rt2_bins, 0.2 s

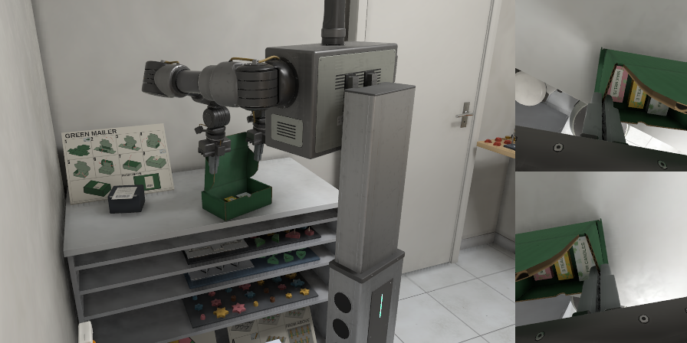R 507 -122 182, 17 0 -99, 7 -100 1, 2. L 507 95 180, 17 0 -99, -7 -100 -1, 2. Base. Camera -750 969 728, 71 -62 -34, -66 -75 -1

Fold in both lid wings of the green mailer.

0 120 133 121 132 113 107 255 120 123 121 122 113 149 255 128 128 128
